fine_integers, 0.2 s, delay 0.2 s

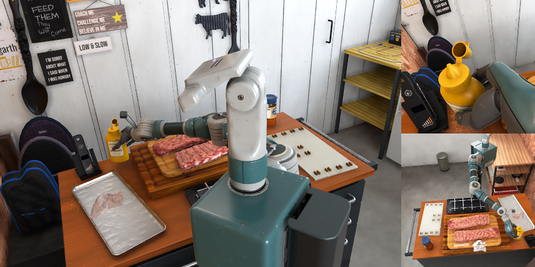R 843 -306 118, 64 45 -62, 58 -81 0, 44, tips 15 14 124, 21 74 125, 4 74 125, -13 73 122, -27 70 109. Base. Camera -207 476 826, 53 -70 -48, -82 -57 -8
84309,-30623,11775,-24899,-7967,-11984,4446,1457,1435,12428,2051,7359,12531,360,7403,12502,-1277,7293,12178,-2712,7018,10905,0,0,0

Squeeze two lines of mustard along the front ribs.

81325,-30117,15595,-25064,-4805,-11604,2970,1637,2919,12227,2030,6618,12415,386,6969,12399,-1211,7039,12095,-2700,7016,10907,-5,1,-4
